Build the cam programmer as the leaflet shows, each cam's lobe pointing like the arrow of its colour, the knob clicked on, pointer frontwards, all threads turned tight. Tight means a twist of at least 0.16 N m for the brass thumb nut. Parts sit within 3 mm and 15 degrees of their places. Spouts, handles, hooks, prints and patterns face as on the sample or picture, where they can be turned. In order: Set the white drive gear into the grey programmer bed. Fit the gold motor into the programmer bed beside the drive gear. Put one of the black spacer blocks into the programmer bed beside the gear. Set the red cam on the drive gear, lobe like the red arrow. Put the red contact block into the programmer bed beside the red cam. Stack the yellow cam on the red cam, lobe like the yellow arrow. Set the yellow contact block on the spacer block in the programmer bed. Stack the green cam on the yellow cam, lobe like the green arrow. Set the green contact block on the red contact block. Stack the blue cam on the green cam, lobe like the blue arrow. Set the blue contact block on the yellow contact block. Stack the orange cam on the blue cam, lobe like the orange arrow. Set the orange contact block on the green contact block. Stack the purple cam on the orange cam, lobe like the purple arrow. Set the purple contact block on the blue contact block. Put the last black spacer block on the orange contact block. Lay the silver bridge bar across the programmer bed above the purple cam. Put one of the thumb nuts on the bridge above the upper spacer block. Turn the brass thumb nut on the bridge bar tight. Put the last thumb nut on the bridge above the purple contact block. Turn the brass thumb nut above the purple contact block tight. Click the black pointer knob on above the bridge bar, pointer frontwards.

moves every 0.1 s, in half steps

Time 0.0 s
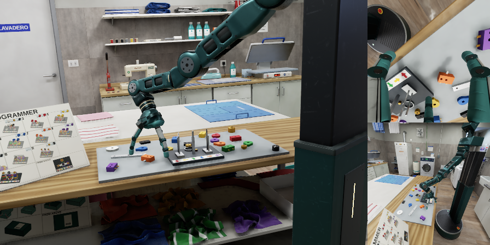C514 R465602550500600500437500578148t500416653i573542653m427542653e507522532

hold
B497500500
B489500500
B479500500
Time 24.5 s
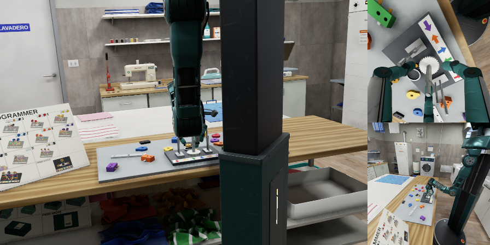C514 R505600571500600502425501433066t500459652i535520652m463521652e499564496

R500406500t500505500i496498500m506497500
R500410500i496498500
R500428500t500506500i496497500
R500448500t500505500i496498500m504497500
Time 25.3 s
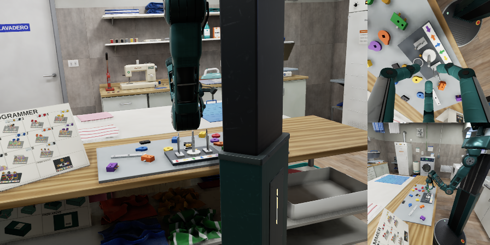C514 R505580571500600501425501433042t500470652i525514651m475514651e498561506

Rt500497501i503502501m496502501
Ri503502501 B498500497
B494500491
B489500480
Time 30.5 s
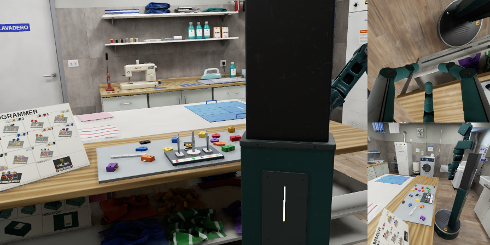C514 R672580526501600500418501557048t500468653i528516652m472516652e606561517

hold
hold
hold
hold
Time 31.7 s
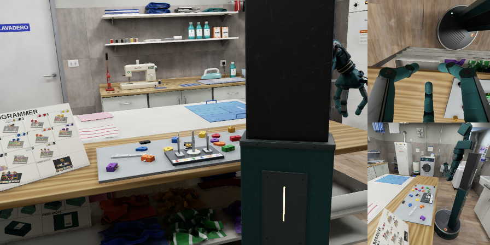C514 R649574552501600500401501515048t500468653i528516652m472516652e597563522

R427482587501452502500
R427480587501452502500
R427480587501452502500
R427482587501452502500
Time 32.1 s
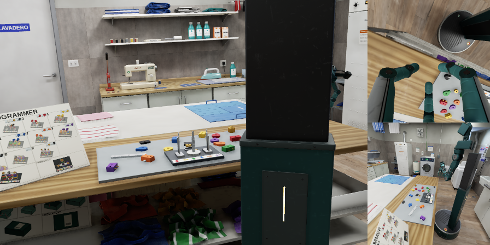C514 R633570571501600500402501479048t500468653i528516652m472516652e593562528

R425482588501454502500
R426482585501456502500
R427480587501458502500
R427482587501460502500
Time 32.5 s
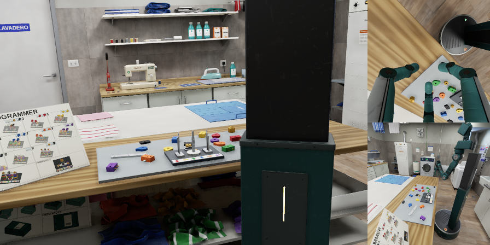C514 R616566590501600500414501448048t500468653i528516652m472516652e590560538

R427482587501460502500
R426480585501462502500
R426480585501466502500
R427482587501468502500
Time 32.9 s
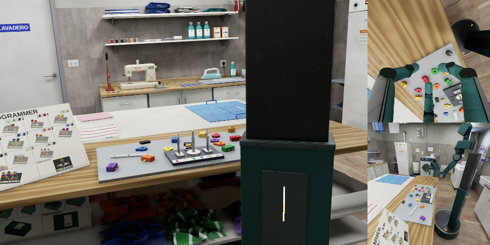C514 R600562608500600500432500427048t500468653i528516652m472516652e585555550

R427482587503470501500
R426480585503470501500
R426480585501472502500
R427482587501474502500
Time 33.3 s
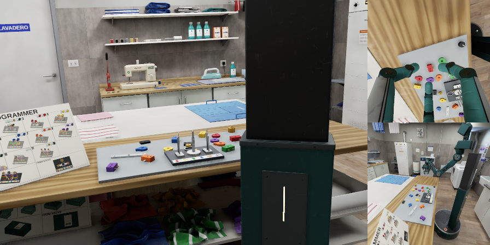C514 R583558627500600500450500413048t500468653i528516652m472516652e578546562

R429482586502476499500
R426480585502478499500
R426480585501480502500
R429482586501480502500
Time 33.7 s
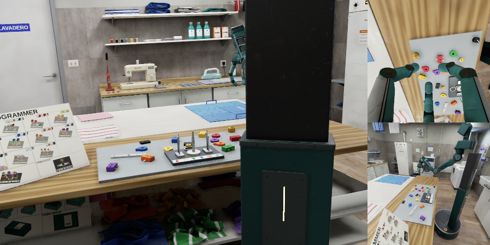C514 R566554646500600499466499406048t500468653i528516652m472516652e571534574

R435484580503482501500
R442484569503484501500
R456488552503488501500
R474492535503494501500
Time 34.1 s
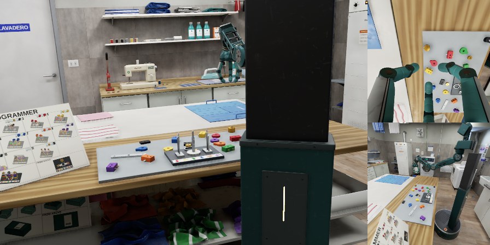C514 R555551659500600499476499403048t500468653i528516652m472516652e564519582

R489496518
hold
hold
hold
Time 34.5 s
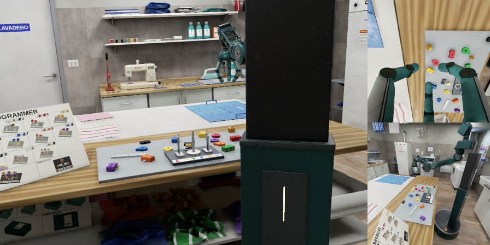C514 R554551661500600500476500403048t500468653i528516652m472516652e564517583

hold
R500502500
R500510500e500510500
R500520500e500520500
R502530499e500530500
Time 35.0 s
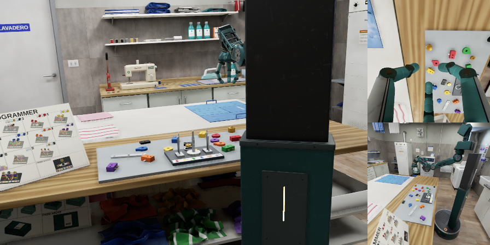C514 R554553661500600500476500403048t500468653i528516652m472516652e564519583

R501538502e500536500
R500546500e502544499
R500550500e501546497
R500544500e502542499
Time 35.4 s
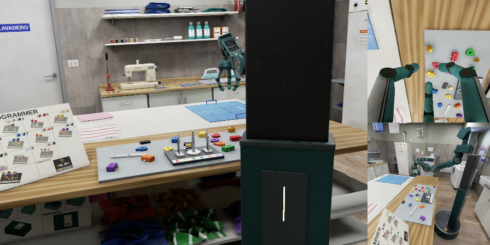C514 R554563661500600500476500403048t500468653i528516652m472516652e564528583

R500540500e500540500
R500538500e500540500
R500540500e500542500
R500542500e500542500
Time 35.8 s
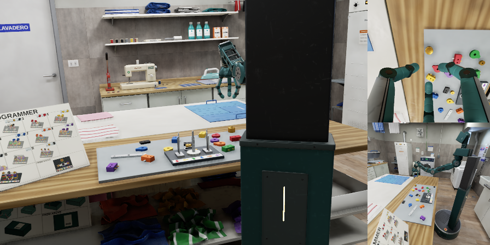C514 R554572661500600500476500403048t500468653i528516652m472516652e564537583

R500540500e500542500
R500540500e500542500
R500542500e500542500
R500542500e500542500
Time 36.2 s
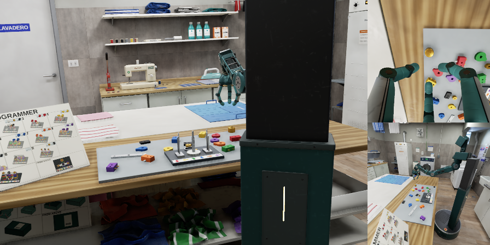C514 R554581661500600500476500403048t500468653i528516652m472516652e564547583

R500542500e500542500
R500540500e500542500
R502542499e502544499
R502540499e500542500
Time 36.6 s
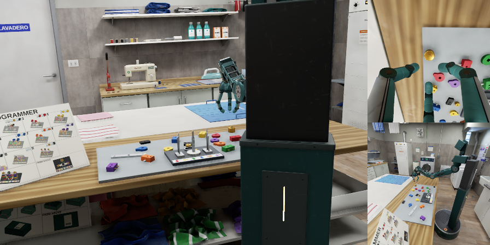C514 R554591661500600500476500403048t500468653i528516652m472516652e564556583

R500540500e500540500
R500540500e500540500
R500540500e500540500
R500538500e500540500
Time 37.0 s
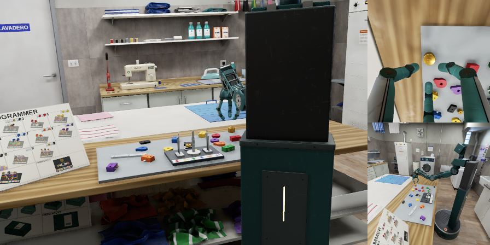C514 R554600661500600500476500403048t500468653i528516652m472516652e564565583

R500534500e501538502
R500526500e499532503
R500514500e501520502
R500504500
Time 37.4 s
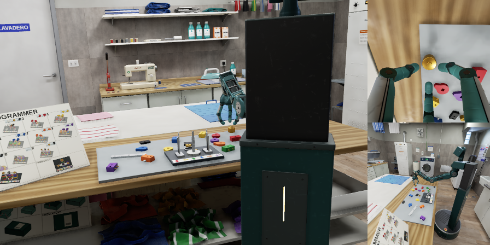C514 R554606661500600500476500403048t500468653i528516652m472516652e564572583

hold
hold
hold
hold
R512510500
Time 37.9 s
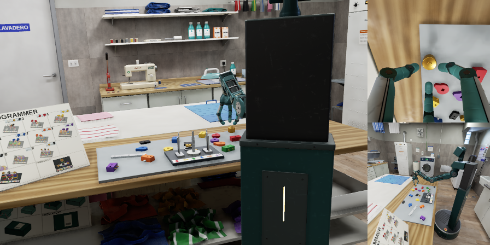C514 R554606661500600500476500403048t500468653i528516652m472516652e564572583

R523520501
R519528501
R507532501t500503500i498499500m502499500
R500526500t500505500i496498500m504498500
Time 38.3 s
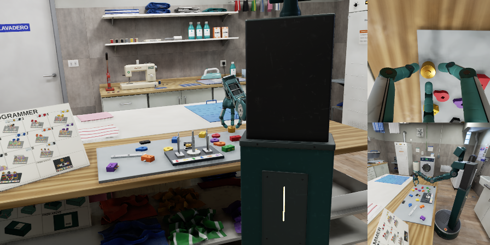C514 R557611661500600500476500403047t500468653i527516652m472516652e566575582

R500516500500498500500t500505500
R500508500t500505500i496498500m504498500
R500506500t500505500i496498500m504498500
Ri496498500m504498500
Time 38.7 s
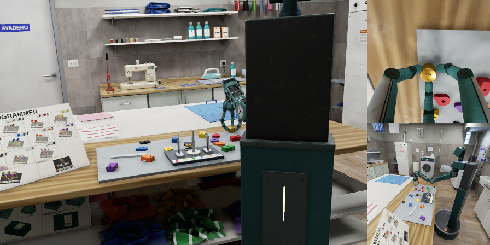C514 R557613661500600500477500403036t500475653i523513652m477514652e566576582

Rt500504498i495497498m505497498
Rt500511495i487492493m514492493
Rt500515493i482490490m519489490
R500498500t500512495i485492493m516491492
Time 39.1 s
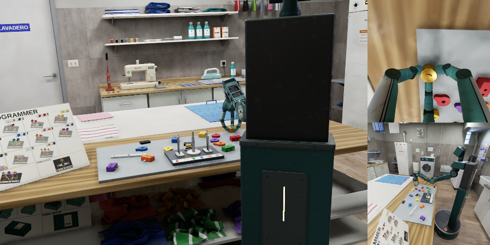C514 R557614661500600500477500403031t500477652i520512651m478512651e566576582

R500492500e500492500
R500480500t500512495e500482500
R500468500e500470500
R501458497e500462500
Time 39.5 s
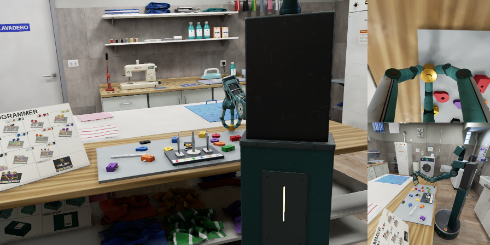C514 R557610661500600500477500403031t500477652i520512651m478512651e566572582

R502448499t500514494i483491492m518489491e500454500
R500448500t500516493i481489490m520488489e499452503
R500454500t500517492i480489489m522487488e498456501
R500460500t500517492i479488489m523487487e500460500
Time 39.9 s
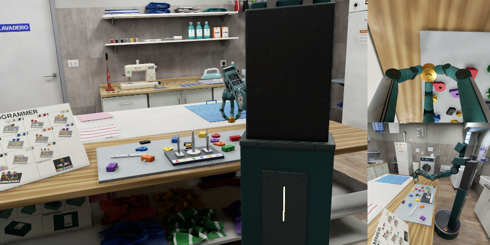C514 R557599661500600500477500403030t500478651i520511651m478513651e566562582

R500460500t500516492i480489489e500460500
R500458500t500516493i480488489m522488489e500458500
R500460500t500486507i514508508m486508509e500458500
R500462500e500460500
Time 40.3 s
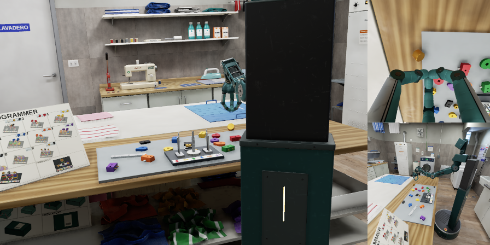C514 R557590661500600500477500403002t500489647i508504646m493504646e566553582

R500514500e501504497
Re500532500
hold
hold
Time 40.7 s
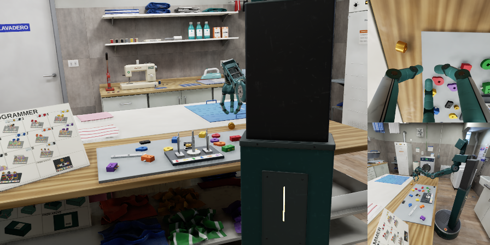C514 R557592661500600500477500403030t500477652i520511652m480511652e566555582

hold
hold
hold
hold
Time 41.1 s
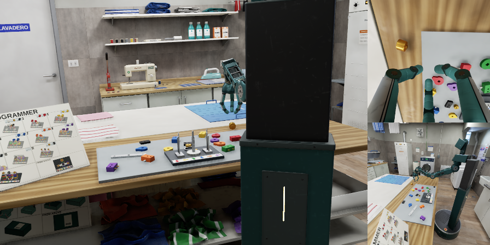C514 R557591661500600500477500403030t500477652i520512652m480511652e566555582

R502504503504500500500t500497500i503502500m497502500
R501508506511498499500t500491500i508505500m492505500
R503516510519496496500t500490500i509505500m491505500
R504520516525494495500m493504500
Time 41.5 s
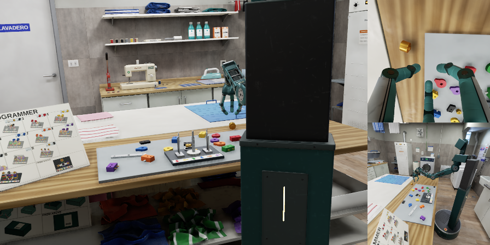C514 R557593663501600508479508403044t500469653i526515652m474515652e566559580

R505526518528494496500
R505526520530494497500
R506528522532494496500
R506528522534494495500
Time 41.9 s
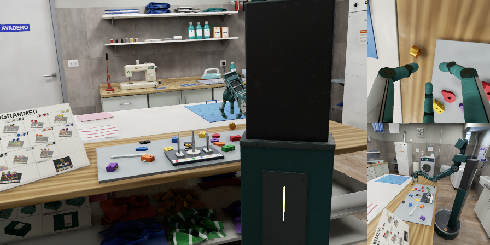C514 R559599668503595530484530406051t500466653i529517652m470517653e567570572

R505528520534494495500
R505528520532494496500
R506530522532494496500
R507528521533494493500
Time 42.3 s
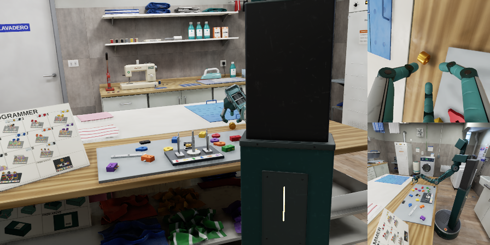C514 R560605673505585553490553416051t500466653i529517652m470517653e569578564

R506526519531494494500
R505524518526494497500
R503516514520496498500
R500510509513498499500
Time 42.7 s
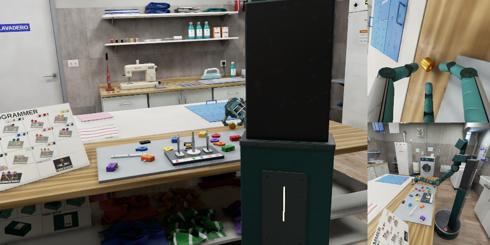C514 R561610678505573568494568427052t500466653i529517652m470517653e570582561

R499506503506498499500
hold
hold
R500504504
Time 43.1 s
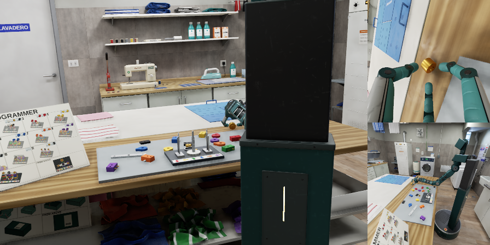C514 R561610678504571570496570429052t500466653i529517652m470517653e571582560

R501510511
R503514517502502499500
R504516519
R500516516
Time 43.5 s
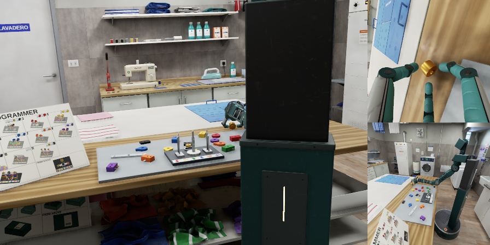C514 R561613681505571571495571430052t500466653i529517652m470517653e570579563

R502514515t500503500i498499500m503499500
R501512511t500505500i496498500m504497500
R501508506t500505500
R500504504t500505500i496498500m504497500
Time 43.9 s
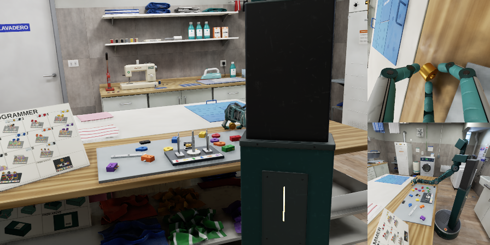C514 R561616684505571571495571430044t500471652i527515652m474515653e570577566

R500502504i496498500m504498500
Rt500507498i491495497m509495497
Rt500515493i482489491m520489490
Rt500514494m518489491
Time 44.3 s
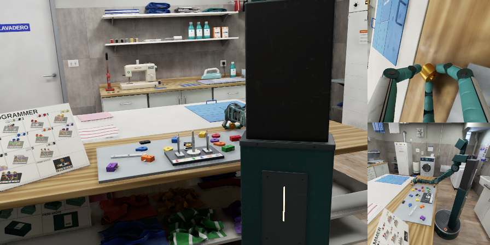C514 R561616684505570571495571430037t500474652i523513652m476514652e570576567

Rt500511496i486492494m515491493
Ri487493494m514492494
R501494497t500510496
R502486495
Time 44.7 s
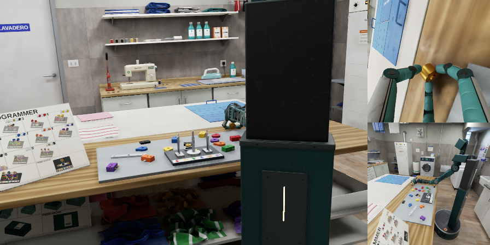C514 R561616684505570571495571430035t500476651i523513651m477513652e570576567

R504482491497502502500t500507497
R506482485494502501500t500503500i495497499m506497499
R507482480487502501500t500491504i511506506m489506506
R506484474478502501500t500491504m488507506
